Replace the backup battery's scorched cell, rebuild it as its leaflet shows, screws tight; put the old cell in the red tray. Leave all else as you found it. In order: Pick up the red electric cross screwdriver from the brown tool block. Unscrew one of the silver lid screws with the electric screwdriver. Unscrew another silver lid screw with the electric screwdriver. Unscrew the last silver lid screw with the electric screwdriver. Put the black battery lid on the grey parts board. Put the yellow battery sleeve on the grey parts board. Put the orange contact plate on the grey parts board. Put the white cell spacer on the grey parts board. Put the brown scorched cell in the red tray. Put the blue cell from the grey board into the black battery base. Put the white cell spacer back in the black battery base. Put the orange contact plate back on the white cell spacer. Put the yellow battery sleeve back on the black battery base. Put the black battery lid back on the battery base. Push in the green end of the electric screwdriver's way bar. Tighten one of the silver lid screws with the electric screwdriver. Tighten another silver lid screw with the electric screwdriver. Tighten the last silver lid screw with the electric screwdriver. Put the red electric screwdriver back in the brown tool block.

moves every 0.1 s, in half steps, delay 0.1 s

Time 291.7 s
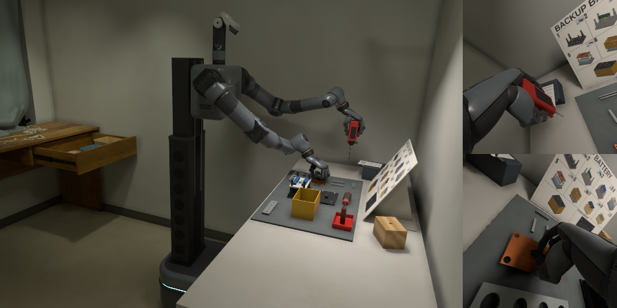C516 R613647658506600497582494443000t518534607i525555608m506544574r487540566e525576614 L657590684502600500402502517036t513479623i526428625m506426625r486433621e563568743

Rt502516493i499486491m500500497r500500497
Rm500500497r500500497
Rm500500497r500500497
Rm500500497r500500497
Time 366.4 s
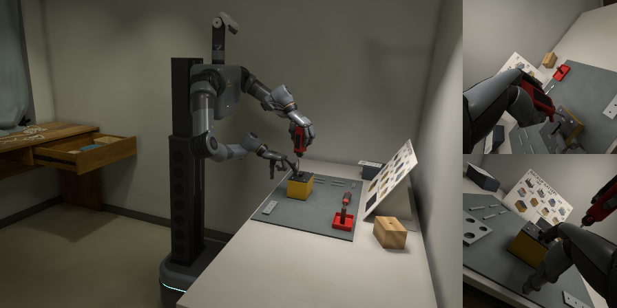C516 R561629625534593486586463464096t517487622i529601625m506606625r487540566e472583567 L570584603506600501427504568035t508479622i526429624m506425625r486434621e568564704

L492500503501506503500
Lt509468490
hold
Rm500488502
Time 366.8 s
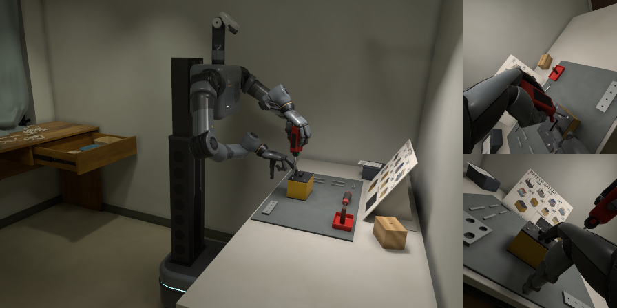C516 R561629625534593486586463464096t517487622i529601625m506606625r487540566e472583567 L567585604506600501430503571036t509479622i526429624m506425625r486434621e568565706

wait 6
Rm500489502
hold
Lt509467490r500501499
L500502500
L497506501
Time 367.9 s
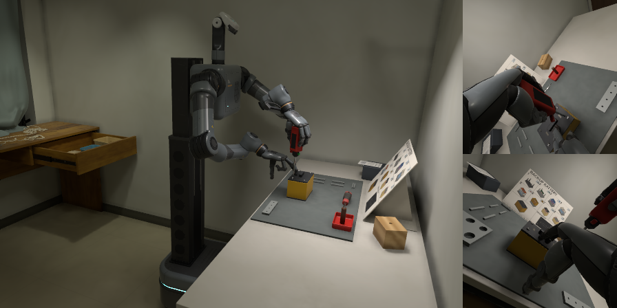C516 R561629625534593486586463464096t517487622i529601625m506607625r487540566e472583567 L567585604506600501430503571036t510479623i526429624m506426625r486434621e568565706

L496508500r500503499
L498510499
L500510500
R496526499 L503512499e502498505
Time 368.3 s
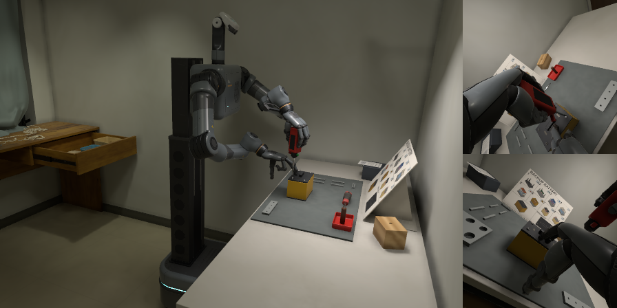C516 R561629625534593486586463463096t517487622i529601625m506607625r487540566e472583567 L566586605506600501430503571036t511479623i526428624m506426625r486435620e568566707

L504512500
Rm500490501 L504500500r500501500
hold
hold
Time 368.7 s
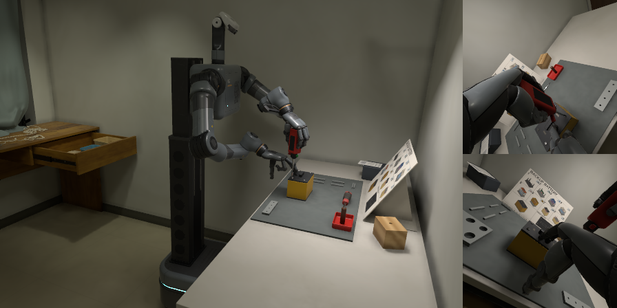C516 R561629625533593486586464463096t517487622i529601625m506607625r487540566e472583567 L566587605505600501430503571036t512479623i526428624m506426625r486435620e568565707

Rm500490502
Lr499500500
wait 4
L503506499
L504518500
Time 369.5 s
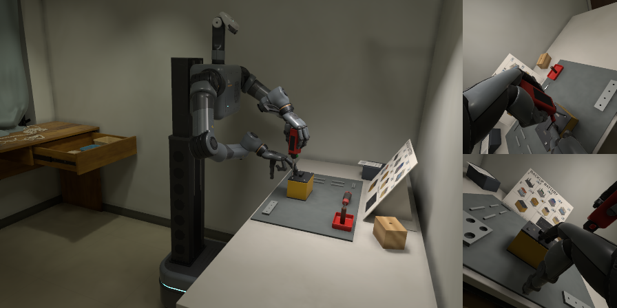C516 R561629625533593486586464463096t517487622i529601625m506607624r487540566e472583567 L566587605506600501430503571036t512479623i526428624m506426625r486435621e568565707

Rm500490502 L504524501
R496526499m500490502
L504522500r500502499
R496528499
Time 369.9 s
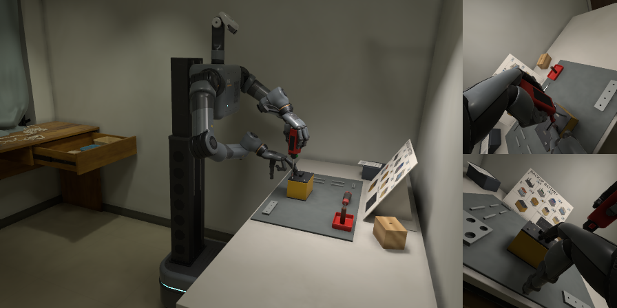C516 R561629625533593486586464463096t517487622i529602625m506607624r487540566e472583567 L566587605506600501430504571036t511479623i526429624m506426625r486435621e568566707

hold
hold
hold
hold
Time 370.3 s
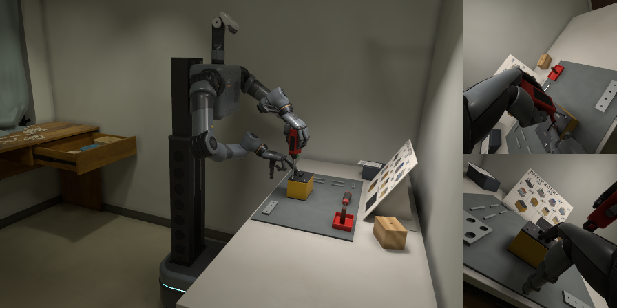C516 R561629625534593486586464463096t517487622i529602625m506608624r487540566e472583567 L566587604507600500430505571036t512479623i526428624m506426625r486435620e568566707

hold
hold
Rm500489502
hold
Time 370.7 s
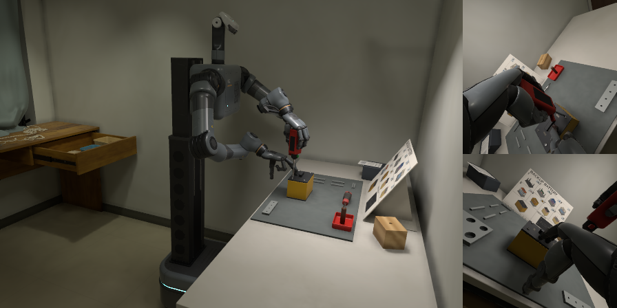C516 R561629625534593486586464463096t517487622i529602624m506608624r487540566e472583567 L566587604507600500430504571036t512479623i526428624m506426625r486435620e568566707

Rm500488502 L506522502
hold
hold
hold
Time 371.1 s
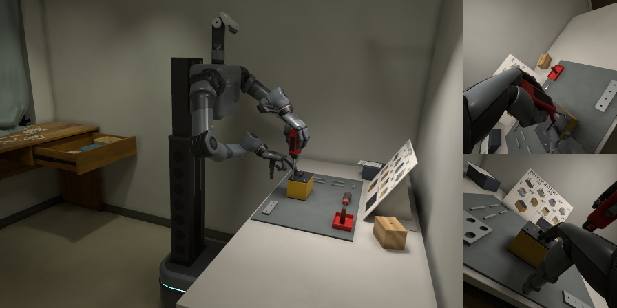C516 R561629625534593486586464463096t517487622i529602624m506608624r487540566e472583567 L566588604507600500430504571036t512479623i526428624m506426625r486435620e568566707

hold
hold
hold
Rm500488502
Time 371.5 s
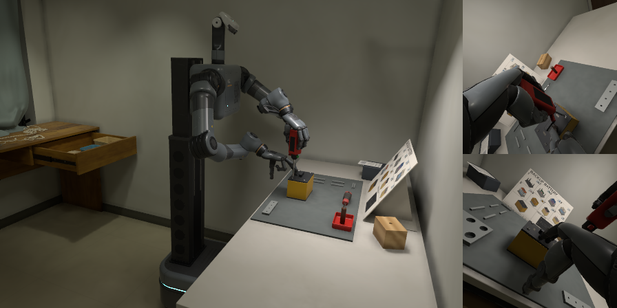C516 R561629625534593486586464463096t517487622i529602624m506608624r487540566e472583567 L566588604506600500430504571036t512479623i526428624m506426625r486436620e568566707

hold
Rm500487502
hold
hold
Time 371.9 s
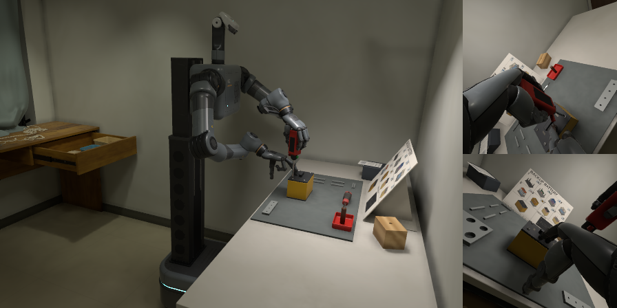C516 R561629625534593486586464464096t517487622i529602625m506607624r487540566e472583567 L566588605506600501430504571036t512479623i526428624m506426625r486436620e567566707

Lt506467490r500501500
L504514500
L504516500
L504518500t505467489r500499501
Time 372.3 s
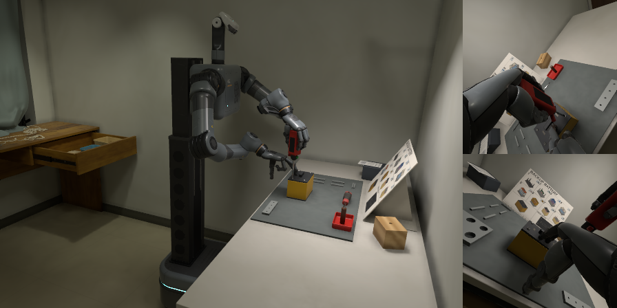C516 R561629625534593486586464464096t517487622i529602624m506608624r487540566e472583567 L566589605506600501430504571036t513479623i526428624m506426625r486436620e567566707

hold
Rm500487502 Lt502467489i498520494r500495501
Lt500467489m500510497r500493502
hold
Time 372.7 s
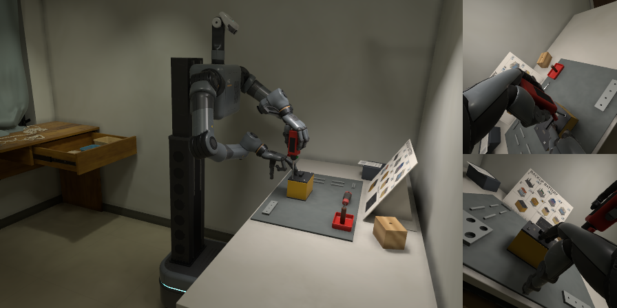C516 R561629625534593486586464463096t517487622i529602624m506608624r487540566e472583567 L566589605506600501429503570036t518480623i526427624m506429625r486436620e567566707

Rm500486502 Lt497466489m500508497r500503499
hold
Lt496466489i499520495r500505498
hold
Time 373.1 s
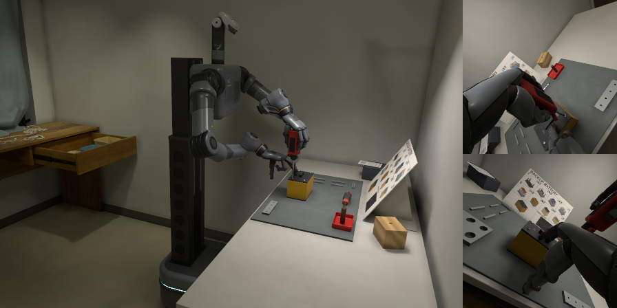C516 R561629625534593486586464463096t517487622i529602624m506608624r487540566e472583567 L566589605505600501428503570036t517480623i526427624m506429624r486435620e567566707

Lt495466489r500501500
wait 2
Lt494467489
hold
L503516497503492499500
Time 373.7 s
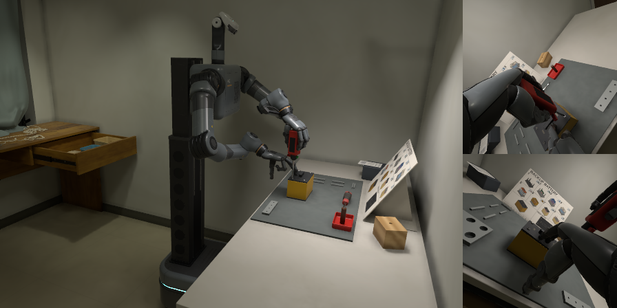C516 R561629625534593486586464463096t517487622i529602624m506608624r487540566e472583567 L566589605505600501428503570036t516480623i526427624m506428624r486435621e567567707

L505514498503478499500
L505512498503470499500t495467489r500503499
L506510500503468499500
L506504500502476501500t499468490i499519495m501512497r501505498
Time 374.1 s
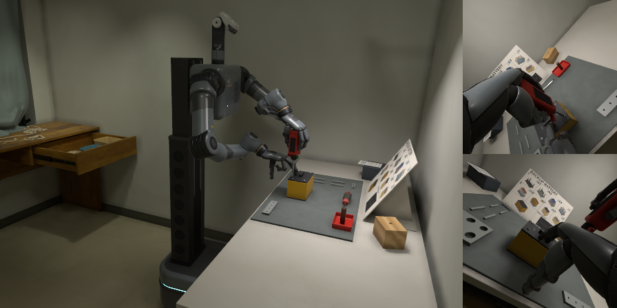C516 R561629625534593486586464464096t517487622i529602625m506607624r487540566e472583567 L566589604505600501418504557036t510479622i526428624m506426625r486433621e565568703

L506496500502488501500
L504488501
L502480501t504469491i499518495
R496522499m500486503 L503466499503500499500
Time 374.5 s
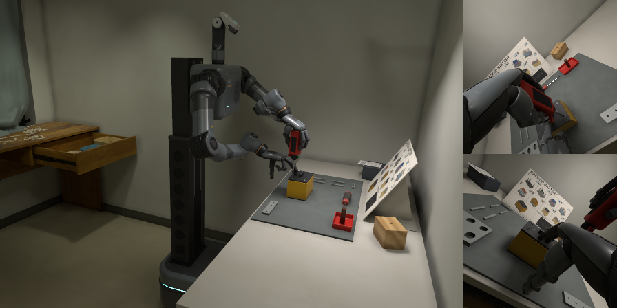C516 R561629625534593486586464464096t517487622i529602625m506607624r487540566e472583567 L567589604505600502411504546035t506479622i526429624m506425625r486433621e564569700

R496512499 L504456500t507469491
R496504499 L530456499502508501500
R498500499m500488502 L565458499502518501500t510468491i499516495e529468520
R497494501m500490501 L589462502501524498500e533464532
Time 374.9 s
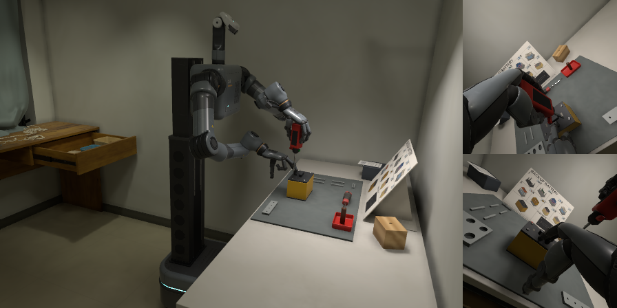C516 R561628625532594487587466464096t517487622i528598626m506604626r487540566e472583567 L569580604505600502412504548035t504479622i526430624m506425625r486433621e565566698

R495488502i499494501m500493500 L595470503499526497500e527470536
R487476501i500498500m500497499 L566482502498518499500t510468490e516482525
R477464498i501507499m500507499 L525492501500508500500
R465458474i501513497m500511498
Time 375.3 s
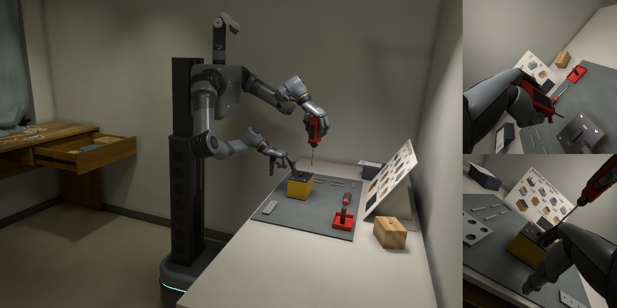C516 R560625625529595488588469463089t517487622i528591627m506595626r487540566e472582566 L587574605506600502422504562035t505479622i526430624m506425625r486433621e571559705

R457456445i501512497m500510499e455446450 L498498499499500497500t510468490m500513496r500504499
R463464419i501507498m500506499e445420438
R473474404e440402438 Lt511468490
R482476398e446388445
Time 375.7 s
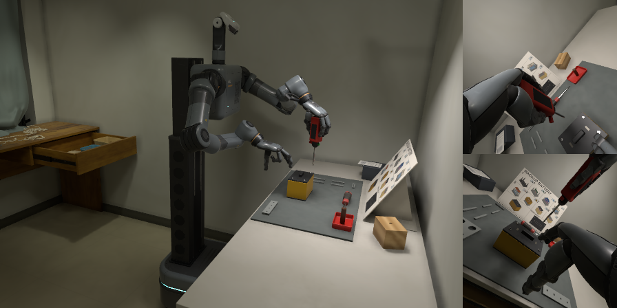C516 R552616614529595488588469463096t517487622i529603625m506606625r487540566e463571556 L587574605507600501422505563035t507479622i526430624m506426625r486434621e571559705

R485476400e455378455
R507478404500496504500e476382467
R538478408501490509500e497394475
R559478414502488511500e515420484
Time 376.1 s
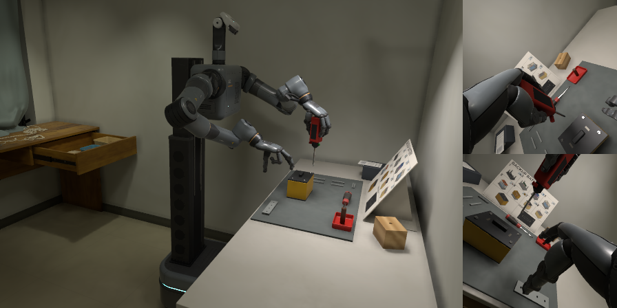C516 R550611592527596489589471465096t517487622i529606623m506607625r487540566e453545546 L587574605507600501422505563036t510479622i526429624m506426625r486434620e571559705

R569478417502488511500e521440489
R572476421502486511500e524460492
R568476424502486511500e528474494
R546482449502492507500
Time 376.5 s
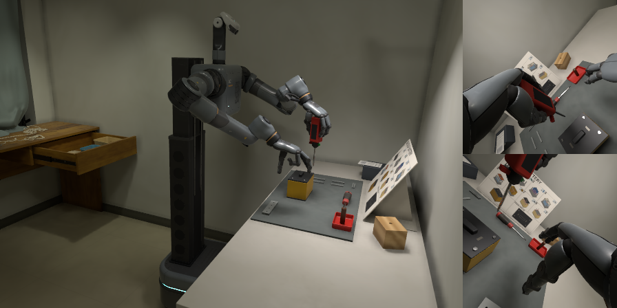C516 R563606576520598492594478472096t517487622i529606623m506607625r487540566e458531543 L588574605507600501422505563036t510479622i526429624m506426625r486435620e571559705

R516492481
R501500498500500500500 Lt509467490i499519495
hold
hold
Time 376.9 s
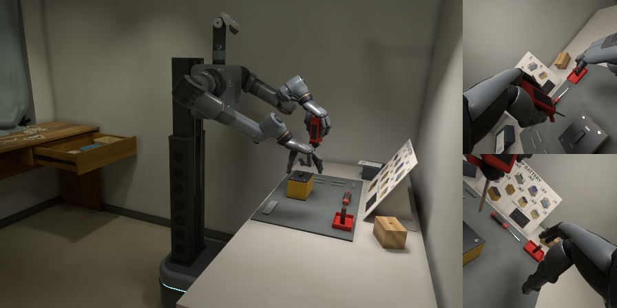C516 R571603567516599494596483477096t517487622i529606623m506607625r487540566e461529543 L588574605507600501422505563036t510479622i526429624m506426625r486435620e571559705

hold
Lr500501500
hold
R497500501 L497496501
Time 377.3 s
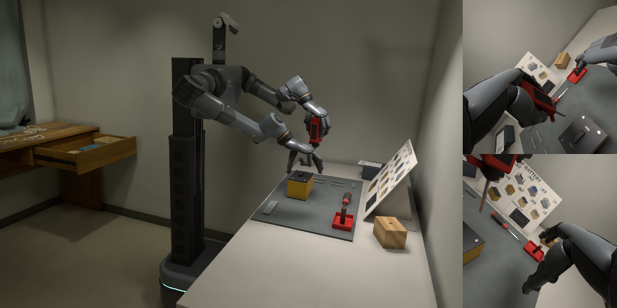C516 R571603567516599494596483477096t517487622i529606623m506607625r487540566e461529543 L588574605507600501422505563036t511479623i526429624m506426625r486435621e571559705

L497496503
L497496501
hold
hold
hold
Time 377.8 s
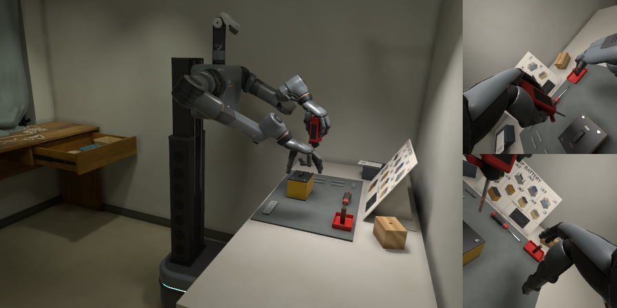C516 R571603567516599494596483477096t517487622i529606623m506607625r487540566e461529543 L587574605507600501422505563036t511479623i526429624m506426625r486435621e571559705

hold
hold
hold
Lr499500500
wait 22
B500500497
B500500491
B501500482
B501500475
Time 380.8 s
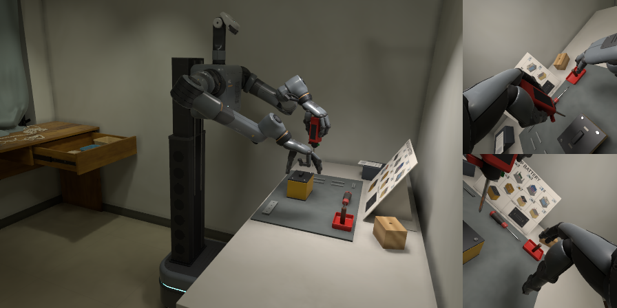C516 R569603565516599494595483475096t517487622i529606623m506607625r487540566e459529543 L586574603507600501423505564036t511479623i526429624m506426625r486434621e571560704

B501500469
R498500499 L496498499 B501500464
R498500499 B502500457
B502500451
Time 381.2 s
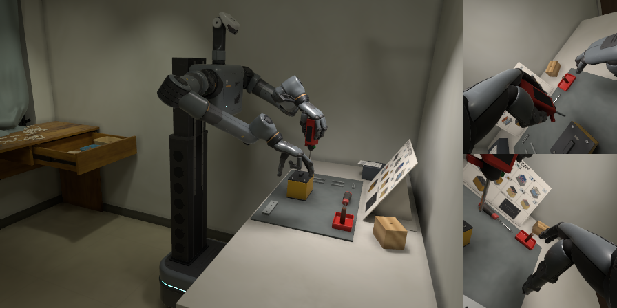C516 R558603556515599493593483466096t517487622i529606623m506607625r487540567e448529544 L579574591507600500430505571036t511479623i526429624m506426625r486434621e574560695

R498500499 B502500447
B502500442
R497498501 L498496499 B503500437
R497498501 B503500433
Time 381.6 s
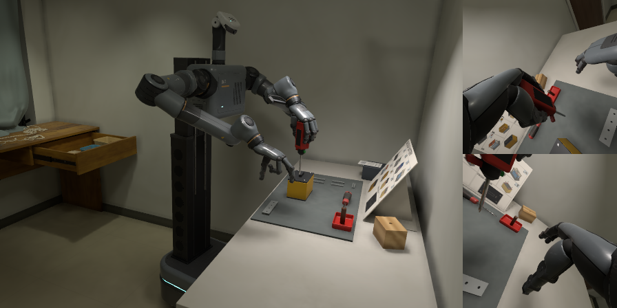C516 R538603542514599490585483451096t517487622i529606623m506607625r487540567e428529549 L564574574507600499443505582036t511479623i526429624m506426625r486434621e577560677

B503500429
L497498501 B503500425
B503500422
B503500420
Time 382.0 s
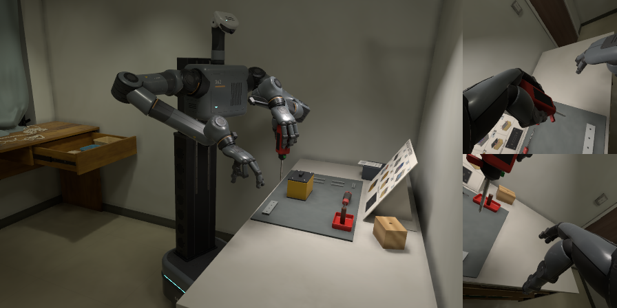C516 R508603529511599487573483433096t517487622i529606623m506607625r487540566e404529560 L541574554507600498462505593036t511479623i526429625m506426625r486434621e576559653

B503500418
B503500416
B503500415
B503500415
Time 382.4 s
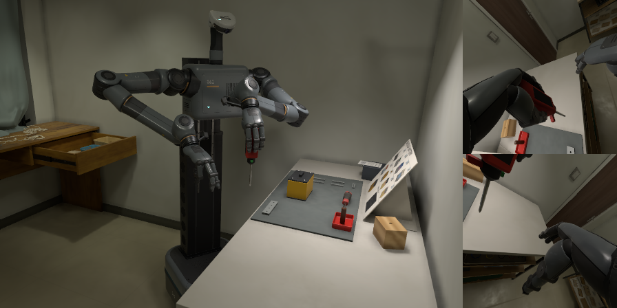C516 R472603524508599485554483417096t517487622i529606623m506607625r487540567e379529579 L510574540506600496487505599036t511479623i526429625m506426625r486434621e569560627

B503500415
B503500417
R499498502 B504500418
B504500421
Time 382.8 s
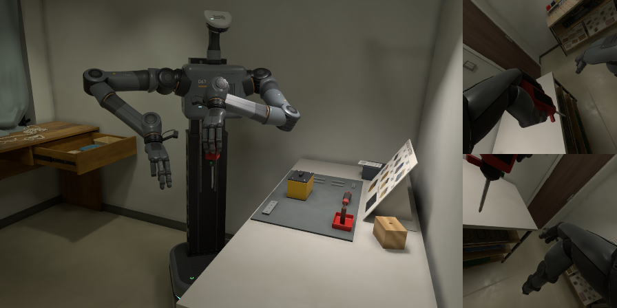C516 R435603527504599483531483406096t517487622i529606623m506607625r487540566e359529605 L476574533505600495512505599036t511479623i526429625m506426625r486434621e555560603

B503500423
B502500426
B503500430
B503500434
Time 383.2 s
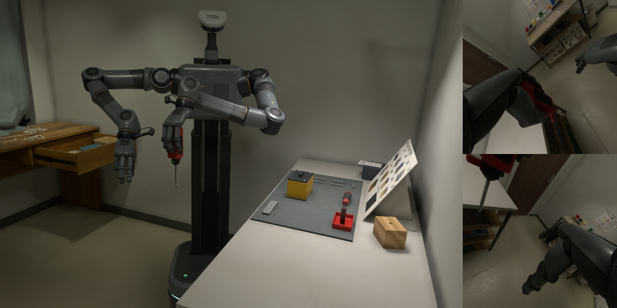C516 R403603539500599483509483402096t517487622i529606623m506607625r487540566e347529632 L445574535504600494535505594036t511479623i526429625m506426625r486434621e537559584

B502500439
R503500499 B502500443
L502496501 B502500449
B502500455
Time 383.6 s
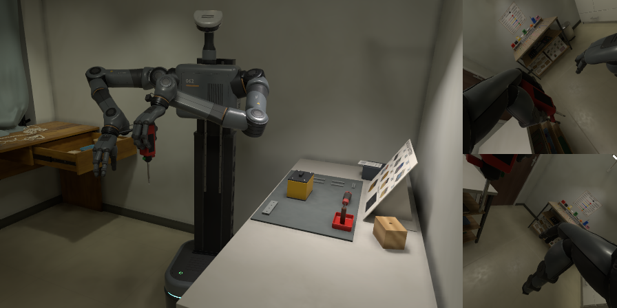C516 R381603553497599483491483402096t517487622i529606623m506607625r487540566e342529656 L421574541502600493551505586036t511479623i526429625m506426625r486435621e520559572

B502500461
L503498499 B502500468
R503500499 B501500474
B501500480
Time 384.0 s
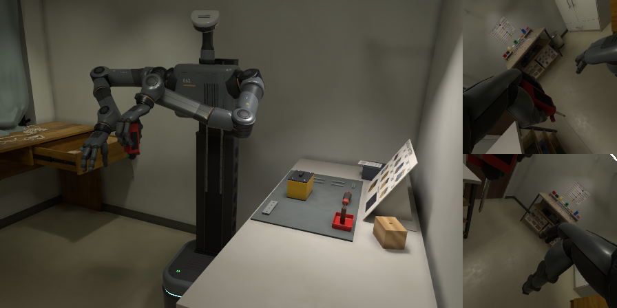C516 R368603563495599484479483404096t517487622i529606623m506607625r487540566e342529671 L407574547502600493561505579036t511479623i526429625m506426625r486435621e508559566

B501500486
R503498499 L504496501 B500500493
hold
L503498499
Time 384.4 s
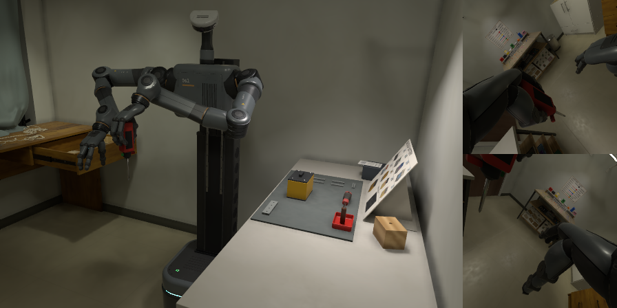C516 R365603566494599484476483404096t517487622i529606623m506607625r487540566e342529677 L402574550501600493563505577036t511479623i526429625m506426625r486435621e503560565

hold
hold
hold
hold
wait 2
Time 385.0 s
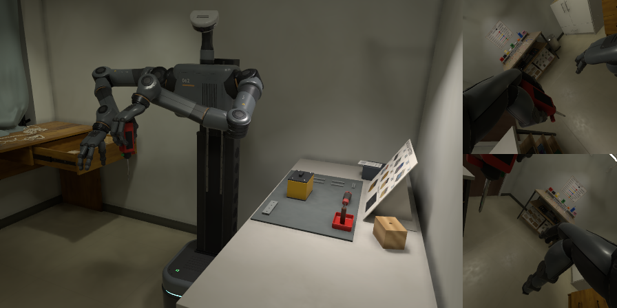C516 R365603566494599484476483404096t517487622i529606623m506607625r487540566e342529677 L403574549501600493563505577036t511479623i526429625m506426625r486435621e503560565

hold
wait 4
L506498500500498500500
L545500496500488500500
L586500488500476500500
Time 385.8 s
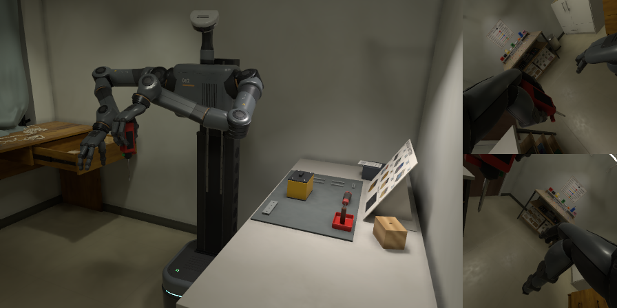C516 R365603566494599484476483404096t517487622i529606623m506607625r487540567e342529677 L403574549501600493563505578036t511479623i526429625m506426625r486435621e504560565

L605500485500470500500
L609500484500470500500
L606502486500470500500e574516509
L604504487501468498500e572512513
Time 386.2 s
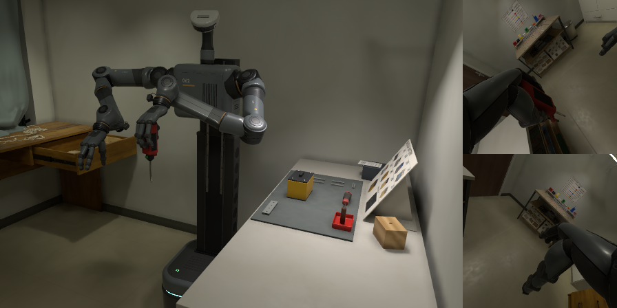C516 R365603566494599484476483404096t517487622i529606623m506607625r487540566e342529677 L427575546502600493544505590036t511479623i526428625m506426625r486435621e518565566

L603502484501468498500e568512518
R499500502 L605502485501470498500e571510521
L606502486501470498500e572508526
L606502486499470497500e570506529
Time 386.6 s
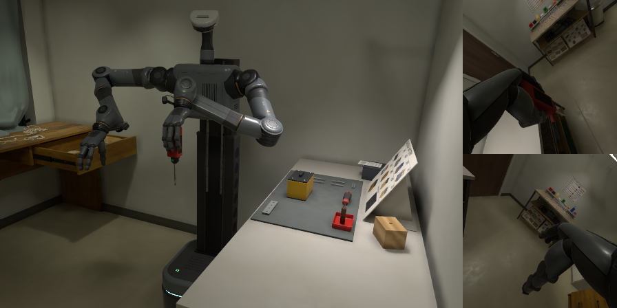C516 R365603566494599484476483404096t517487622i529606623m506607625r487540566e342529677 L449576543503600494522505597036t511479623i526428625m506426625r486435621e534568570

R502500501 L607502484499468497500e571502532
L607502484501468498500
L606502486501470498500
R500498500 L606502486501468498500
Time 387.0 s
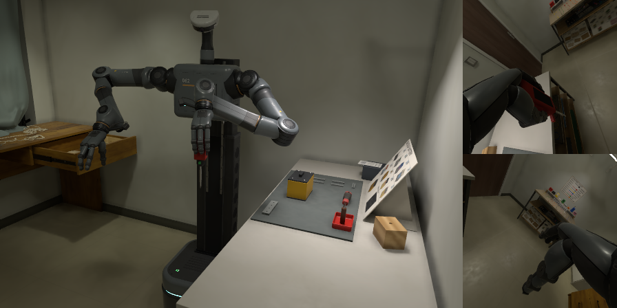C516 R365603566494599484476483404096t517487622i529606623m506607625r487540566e342529677 L473577539505600495499505600036t511479623i526428625m506426625r486435621e550569578

L606502486501468498500
L605502485499470497500
L605502485499470497500e560486551
L604502487500470500500
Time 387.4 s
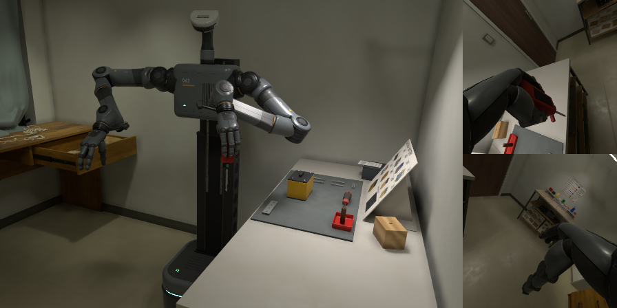C516 R365603566494599484476483404096t517487622i529606623m506607625r487540566e342529677 L493578537506600497479505598036t511479623i526428625m506426625r486435621e564568589

L604502487500470500500
L606502486499468497500
L605500485499468497500
L603502484501470498500t506467490i499520494
